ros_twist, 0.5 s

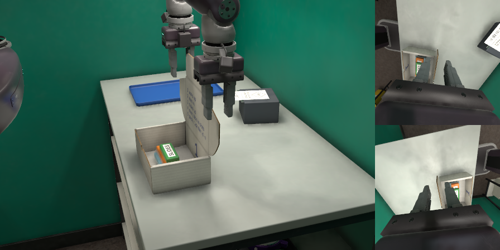R 556 -144 210, -2 0 -100, -100 0 2, 36. L 556 149 212, -1 1 -100, 100 0 -1, 36. Base. Camera 267 -947 585, 24 87 -43, 96 -28 -4

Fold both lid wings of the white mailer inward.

right_twist: {linear: {x: -0.001, y: 0.000, z: -0.038}, angular: {x: 0.00, y: 0.00, z: 0.00}}
right_gripper: {position: 0.036}
left_twist: {linear: {x: 0.001, y: -0.001, z: -0.039}, angular: {x: 0.00, y: 0.00, z: 0.00}}
left_gripper: {position: 0.036}
cmd_vel: {linear: {x: 0.000, y: 0.000}, angular: {z: 0.000}}
